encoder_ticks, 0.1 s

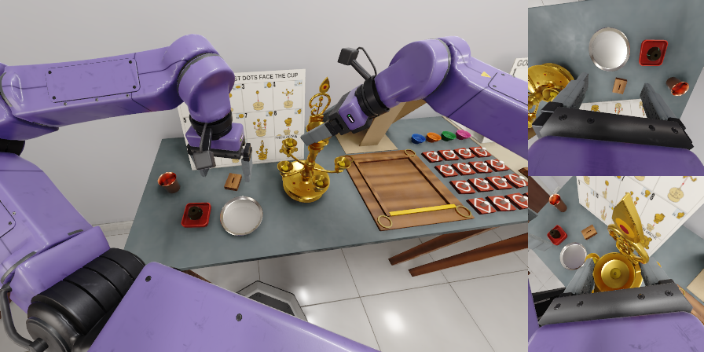R joints 119 36 85 97 106 70 -36, 502 14 227, 15 63 -76, 97 -24 0, 75. L joints 148 57 66 127 90 115 -145, 343 187 181, 0 0 -100, -16 99 0, 94. Torso joints 609. Base. Head 18 52. Camera 122 23 498, 59 19 -79, 31 -95 0
3404,2460,3010,3155,3254,2848,1643,75,3727,2701,2794,3490,3072,3360,400,94,609,0,0,2048,2251,2638

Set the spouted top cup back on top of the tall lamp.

3401,2463,3008,3162,3252,2844,1646,65,3728,2702,2795,3491,3072,3360,400,94,609,0,0,2048,2253,2636
